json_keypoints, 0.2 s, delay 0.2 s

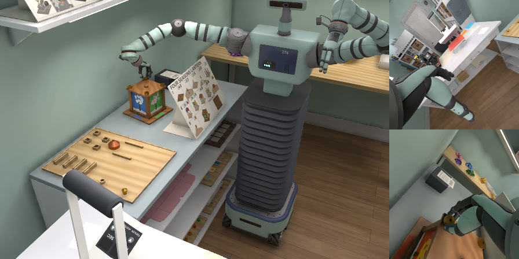R 255 -675 173, 0 0 -100, -94 35 0, 17, tips 12 23 105, 20 53 106, 5 52 105. L 470 259 512, 0 0 -100, -100 0 0, 81, tips 13 10 103, 18 -89 104, 3 -90 105. Base. Camera 1768 380 1036, -75 -37 -55, -45 90 0
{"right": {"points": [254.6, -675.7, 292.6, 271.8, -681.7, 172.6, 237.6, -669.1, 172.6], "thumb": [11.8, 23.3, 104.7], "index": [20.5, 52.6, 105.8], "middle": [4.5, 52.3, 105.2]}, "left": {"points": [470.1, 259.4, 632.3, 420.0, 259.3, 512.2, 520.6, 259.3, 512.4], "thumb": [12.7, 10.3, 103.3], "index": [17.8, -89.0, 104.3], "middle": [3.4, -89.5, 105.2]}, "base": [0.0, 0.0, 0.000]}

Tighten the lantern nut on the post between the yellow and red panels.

{"right": {"points": [254.6, -676.0, 292.8, 273.7, -684.8, 172.8, 235.5, -666.4, 172.8], "thumb": [11.5, 19.8, 104.8], "index": [19.9, 55.6, 105.9], "middle": [4.6, 55.4, 105.3]}, "left": {"points": [469.5, 259.4, 632.4, 419.5, 259.4, 512.3, 520.1, 259.3, 512.5]}, "base": [0.1, 0.0, 0.000]}
